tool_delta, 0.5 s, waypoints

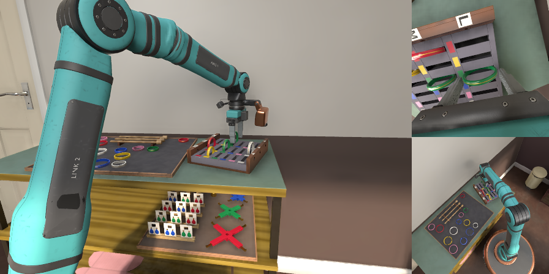R 122 259 915, 0 100 0, 46 0 89, 80. Camera 314, -1 27 96, 100 3 0

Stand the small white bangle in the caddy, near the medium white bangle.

R530468433501483498480
